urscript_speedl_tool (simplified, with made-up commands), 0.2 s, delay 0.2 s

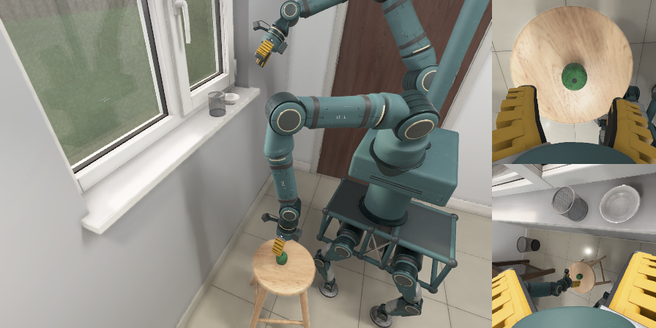R 46 267 1027, -56 76 -32, 8 44 90, 87. L 140 835 652, -3 100 3, 60 -1 80, 69. Camera 1336, 0 58 82, 100 0 0

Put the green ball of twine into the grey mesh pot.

right: speedl(in_tool([0.000, 0.000, 0.000, 0.00, 0.00, 0.00]), a=5)
right: rq_move(0)
left: speedl(in_tool([0.000, 0.000, 0.000, 0.00, 0.00, 0.00]), a=5)
left: rq_move(55)
